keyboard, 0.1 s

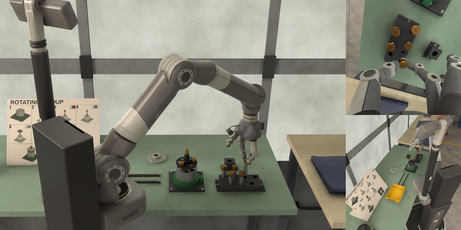R 313 959 1581, 0 100 0, -34 0 94, 16, tips 0 -21 175, 30 113 166, 0 19 178, -30 113 166. Camera 1088, 0 44 90, 100 -1 0

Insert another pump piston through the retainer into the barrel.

> a5 r20 w1 e1 x15 index 0 -2 1 ring 0 -2 1
